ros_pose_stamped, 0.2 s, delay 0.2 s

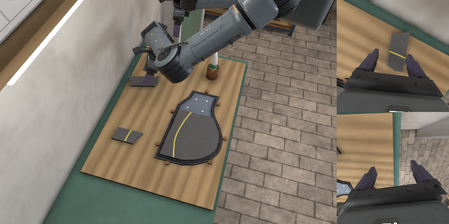R 503 -92 136, 4 3 -100, 40 -92 -1, 94. L 488 206 74, 30 18 -94, 49 -87 0, 76. Base. Camera -109 1064 1111, 31 -55 -78, -86 -51 3
right_pose: {position: {x: 0.5025, y: -0.0919, z: 0.1357}, orientation: {x: -0.979, y: -0.204, z: -0.021, w: 0.012}}
right_gripper: {position: 0.0940}
left_pose: {position: {x: 0.4878, y: 0.2057, z: 0.0736}, orientation: {x: -0.952, y: -0.249, z: -0.171, w: 0.048}}
left_gripper: {position: 0.0760}
base: {forward: 0.0000, left: 0.0000, turn_left: 0.000}

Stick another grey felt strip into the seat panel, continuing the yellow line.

right_pose: {position: {x: 0.5024, y: -0.0920, z: 0.1356}, orientation: {x: -0.979, y: -0.204, z: -0.020, w: 0.012}}
left_pose: {position: {x: 0.5130, y: 0.2003, z: 0.0562}, orientation: {x: -0.949, y: -0.258, z: -0.175, w: 0.050}}
base: {forward: -0.0001, left: 0.0001, turn_left: 0.000}
